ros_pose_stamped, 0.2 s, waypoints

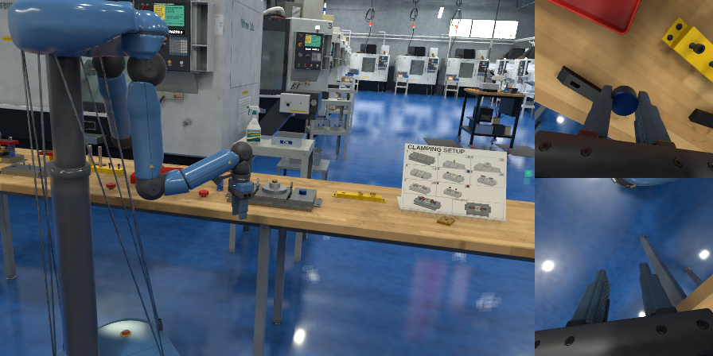R 387 -272 60, 0 0 -100, 0 100 0, 38. L 318 645 116, 3 6 -100, -94 34 -1, 30. Base. Camera -357 -1526 600, 54 80 -27, 83 -55 5
right_pose: {position: {x: 0.3865, y: -0.2719, z: 0.0595}, orientation: {x: 0.002, y: 1.000, z: -0.001, w: 0.001}}
right_gripper: {position: 0.0384}
left_pose: {position: {x: 0.3176, y: 0.6449, z: 0.1165}, orientation: {x: -0.572, y: 0.819, z: 0.016, w: 0.029}}
left_gripper: {position: 0.0304}
base: {forward: 0.0000, left: 0.0000, turn_left: 0.000}

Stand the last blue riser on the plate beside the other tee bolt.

right_pose: {position: {x: 0.3865, y: -0.2724, z: 0.0594}, orientation: {x: 0.002, y: 1.000, z: -0.001, w: 0.001}}
left_pose: {position: {x: 0.3416, y: 0.5992, z: 0.1271}, orientation: {x: -0.557, y: 0.828, z: 0.022, w: 0.059}}
left_gripper: {position: 0.0206}
base: {forward: -0.0001, left: 0.0000, turn_left: 0.000}
